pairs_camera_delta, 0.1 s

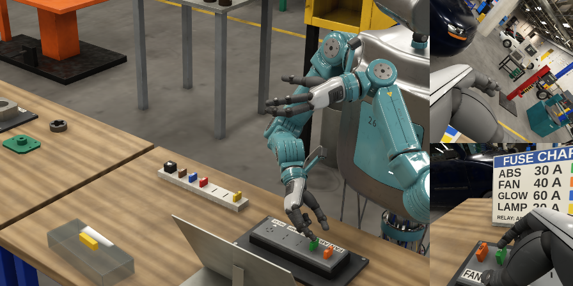R 247 210 1616, 58 81 -13, -63 34 -70, 25, tips 15 19 125, 16 75 126, 6 44 73. L 139 -111 1463, -93 -9 37, 35 -56 75, 96, tips 15 12 123, 21 -106 124, 4 -106 125. Base. Camera 1035, 0 -88 -47

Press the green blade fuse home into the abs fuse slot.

R: position x=+0 y=+13 z=+10 rotation rx=+0.5 ry=+0.0 rz=+0.0 grip=-2 thumb thumb_x=+0 thumb_y=+0 thumb_z=+0 index index_x=-1 index_y=-1 index_z=+0 middle middle_x=+0 middle_y=-1 middle_z=+1 | L: position x=+0 y=+0 z=+0 | base forward=+0 left=+0 turn_left=+0.0
